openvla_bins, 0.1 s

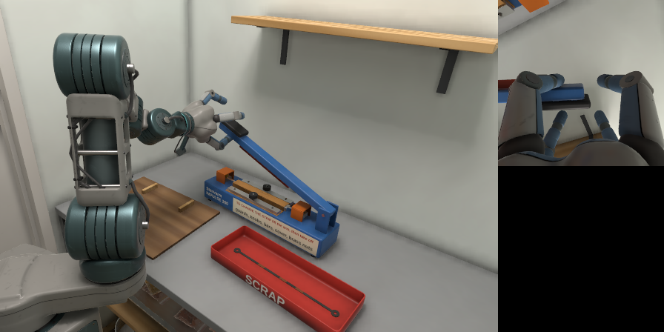R -68 -136 996, 56 -18 81, -18 -98 -9, 84, tips 0 -52 158, 51 0 157, 0 51 157, -52 0 157. Base. Camera 587, 6 -90 -44

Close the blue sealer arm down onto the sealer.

121 136 139 117 131 125 131 128 128 128 128 128 128 128 128 128 128 128 128 128 128 128
